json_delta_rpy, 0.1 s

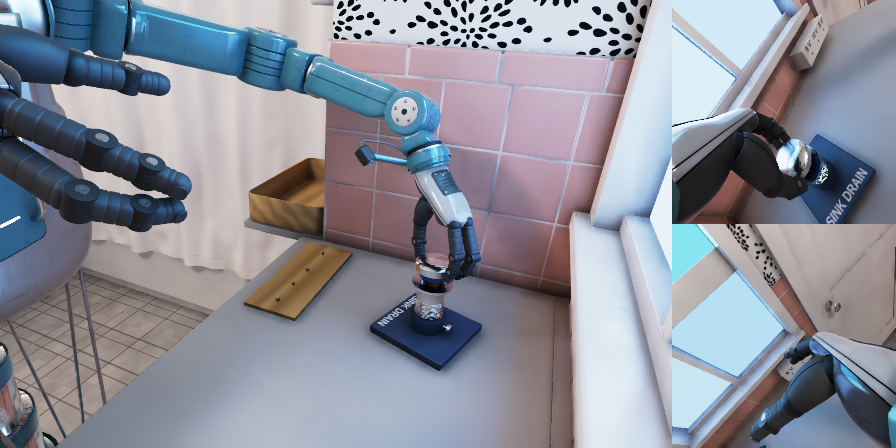R 476 -20 396, 57 75 -33, 67 -66 -34, 96, tips 15 -12 123, 21 106 124, 4 106 125. L 586 376 129, -1 1 -100, -84 54 1, 55, tips 16 -11 124, 24 -81 125, 6 -81 125. Base. Camera 695 -228 469, -38 82 -43, 90 43 3

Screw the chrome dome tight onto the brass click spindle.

{"left": {"rotation": {"roll": 0.1, "pitch": -0.2, "yaw": 7.4}, "grip": 0.61, "index": {"index_x": 0.0, "index_y": -1.1, "index_z": 0.0}}}
